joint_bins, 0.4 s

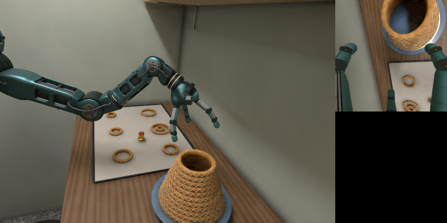R joints 45 64 69 -23 -74 -161, 517 -521 238, 14 -36 -92, -32 87 -38, 148, tips 0 -83 152, 71 41 153, -72 42 153. Torso joints 612. Base. Camera -3 -859 583, 68 60 -43, 68 -73 7

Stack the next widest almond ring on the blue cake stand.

97 109 146 109 120 144 255 128 128 128 128 128 128 128 128 128 128 128 128 128
